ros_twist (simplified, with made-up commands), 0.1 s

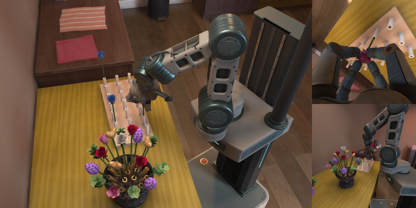R 315 -195 971, -17 -40 -90, 95 -30 -5, 30, tips 0 -24 156, 20 0 157, 0 25 157, -20 0 155. Base. Camera 771 571 1847, -39 -58 -71, -83 56 0

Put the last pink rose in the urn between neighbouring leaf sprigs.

twist: {linear: {x: 0.000, y: -0.001, z: 0.148}, angular: {x: 0.00, y: 0.00, z: 0.00}}
gripper: {position: 0.015}
thumb: {thumb_x: 0.000, thumb_y: 0.000, thumb_z: 0.000}
index: {index_x: 0.013, index_y: 0.000, index_z: 0.004}
middle: {middle_x: 0.000, middle_y: 0.000, middle_z: 0.000}
ring: {ring_x: 0.000, ring_y: 0.000, ring_z: 0.000}
cmd_vel: {linear: {x: 0.000, y: 0.000}, angular: {z: 0.00}}
